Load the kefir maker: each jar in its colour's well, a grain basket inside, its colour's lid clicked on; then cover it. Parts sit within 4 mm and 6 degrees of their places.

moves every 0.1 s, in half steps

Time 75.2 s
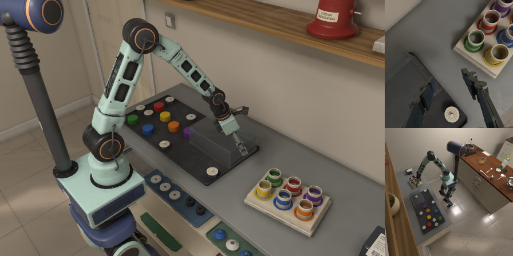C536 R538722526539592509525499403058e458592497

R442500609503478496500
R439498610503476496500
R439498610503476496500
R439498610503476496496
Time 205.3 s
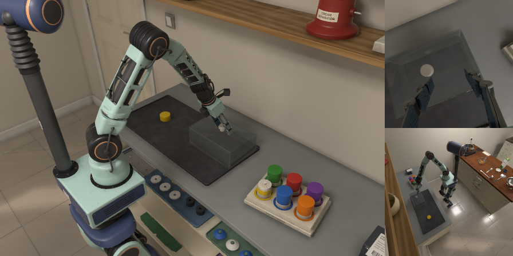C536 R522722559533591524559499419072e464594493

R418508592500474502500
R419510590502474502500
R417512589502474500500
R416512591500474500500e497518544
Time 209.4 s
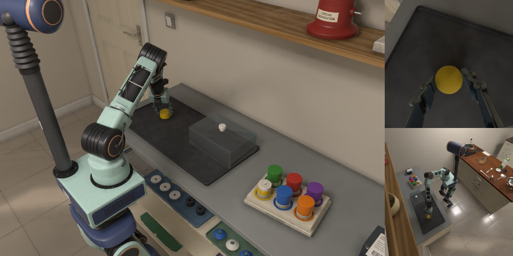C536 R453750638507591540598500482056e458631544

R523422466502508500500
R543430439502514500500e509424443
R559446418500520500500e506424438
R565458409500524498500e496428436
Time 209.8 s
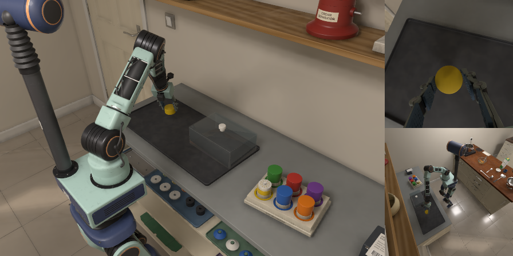C536 R463736624512590541596500470056e458614533

R566462405502524498500e488432436
R569464402502524498500
R571468400500524500500
R571474402500526500500
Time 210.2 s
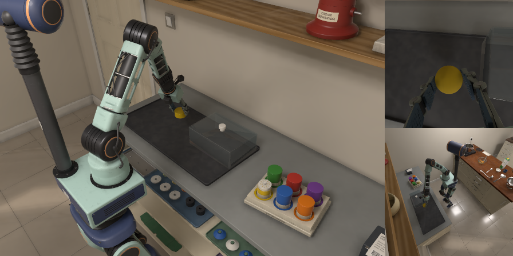C536 R478728602521589540588500453056e455600519

R573476400500526498500
R571482400500526498500
R571490400500526498500
R571496398500526498500
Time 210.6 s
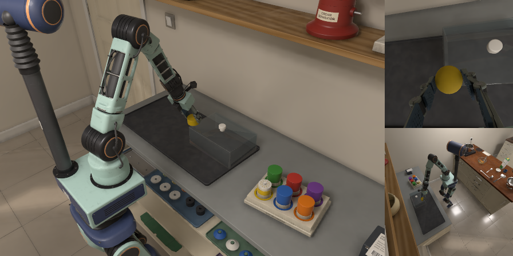C536 R493724579529589536578501437056e449592508

R569500400500524498500
R569502402500524498500
R566502407501524496500
R566502407501524496500
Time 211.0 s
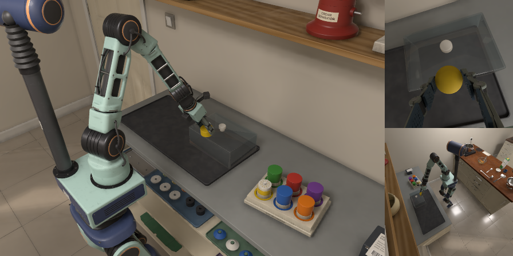C536 R507725558536588532565501424056e443590508

R570500404501526496500
R574500396501526496500e507504505
R574500396501526496500e514506503
R571500400501526496500e523508498
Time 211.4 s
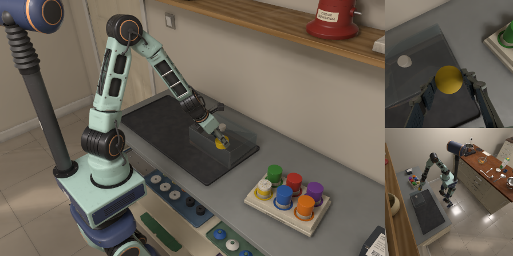C536 R523725535544586525549501413056e444590508

R571502398500526498500e531508496
R571500398500526498500e536510493
R573500398501526496500e540512492
R574500396499526496500e543514490
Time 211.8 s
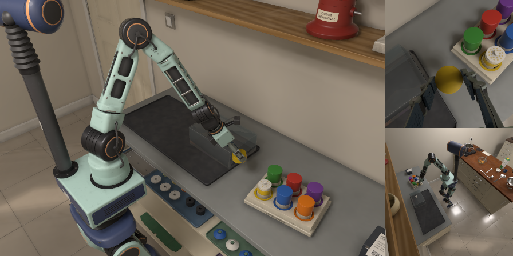C536 R539725512550585517531501405056e453593506

R571498398499526496500
R568498404501524496500
R563500411501524496500
R549500428498518498500
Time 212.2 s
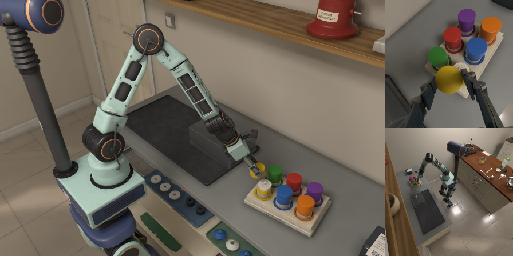C536 R553725491554584508513500401056e463596502

R534498452498512498500
R517498475
R506500491500504498500
hold
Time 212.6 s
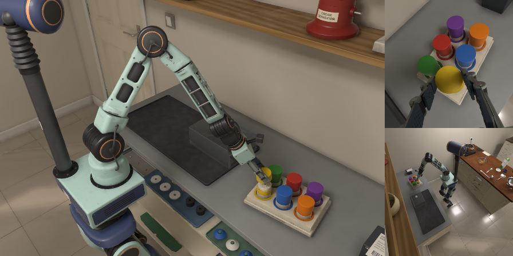C536 R556725486555583505509500400056e466597500

hold
R502512500e509512518
R504526501
R504532503
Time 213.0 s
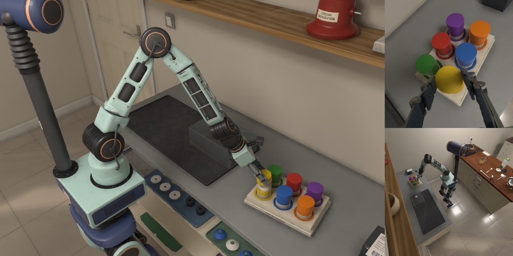C536 R557729486555583505509500400056e468600503

R500530500
R500524500
R502520500
R506512501
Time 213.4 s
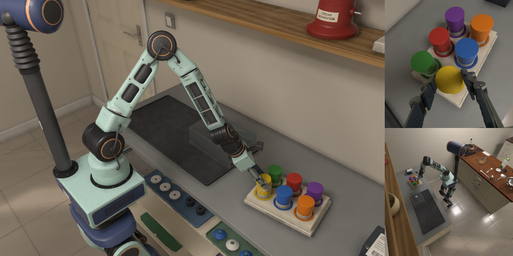C536 R557734486555583505509500400056e472605508

R510504502500500502500
R508506502498500508500
R506508501500500512500
R504508503501500515500e514494460
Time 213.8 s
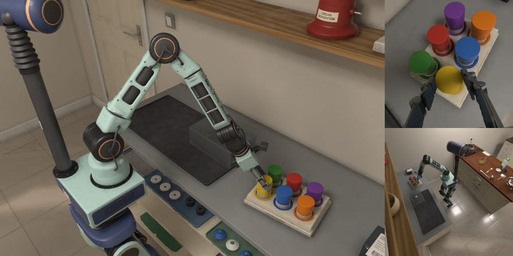C536 R558735487549587504508500400056e474604502

R504506501501498515500e514498470
R504512501499498514500e514508491
R502518498498500512500e514516511
R500520500e512516511
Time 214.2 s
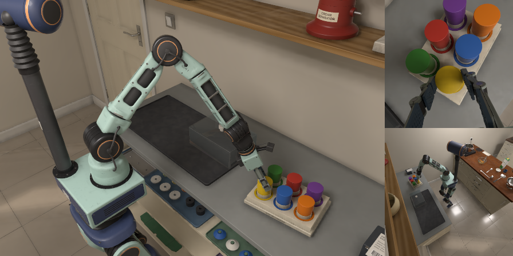C536 R559736487541591504509500400056e477605500

R498526500e515512499
Re513512496
R500524500499500504500
R500520500
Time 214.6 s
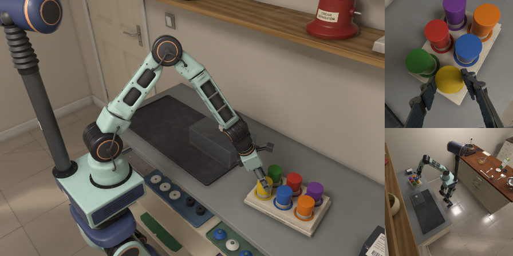C536 R559737487542591504509500400056e477605500

R500514500
R500506498
R498498498
R498496500
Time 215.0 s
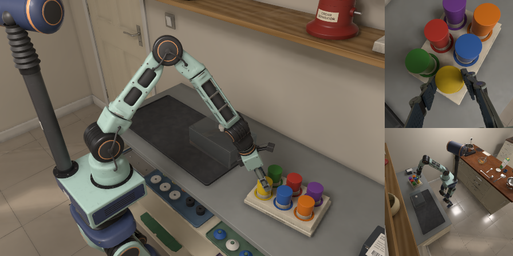C536 R559737487541591504509500400056e476605501

hold
hold
hold
R500502500
R500506500500500500512
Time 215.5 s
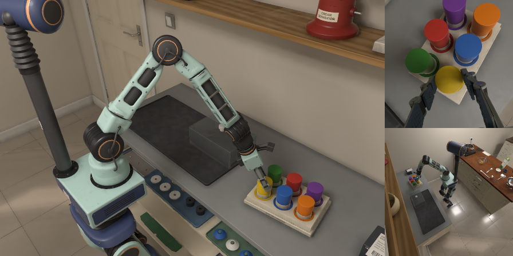C536 R559737487541591504509500400056e476606502

R500506500e505502493
Re505502495
hold
hold
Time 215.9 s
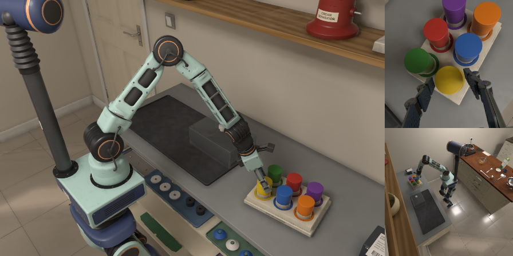C536 R559737487541591504509500400069e477606501

hold
hold
R500478500
R497456504
R489438522500496500500
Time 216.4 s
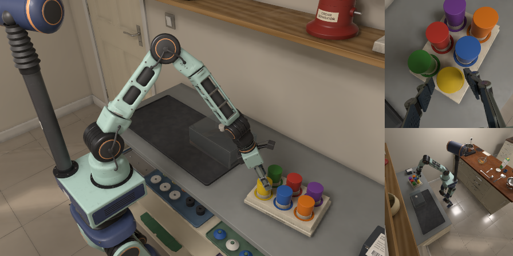C536 R559734487541591504509500400069e474604503

R480434547500492500497
R468454579500488500500
R459480604500482502494
R454492615500480502500e451490529
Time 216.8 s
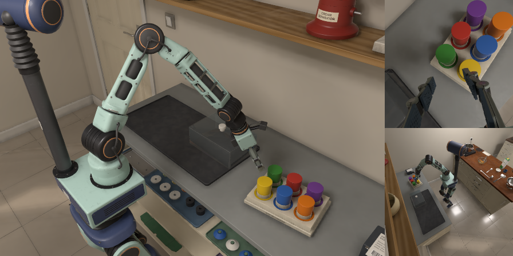C536 R552722503540591508519500402062e461598509

R452490619500480500500e452490527
R450490616500480500500e451494531
R452492617500478500495e455498532
R454492617500478500500e457502532
